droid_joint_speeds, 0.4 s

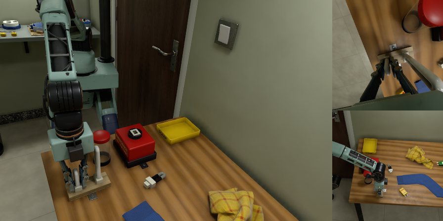R joints 15 53 16 66 -14 63 -9, 654 -72 43, -1 0 -100, -17 99 0, 19. Torso joints 271. Camera 1152 -63 597, -77 37 -53, 37 92 11

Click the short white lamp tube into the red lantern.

[0.00, -0.08, 0.01, -0.04, 0.02, 0.12, -0.01, 1.00, 0.000]
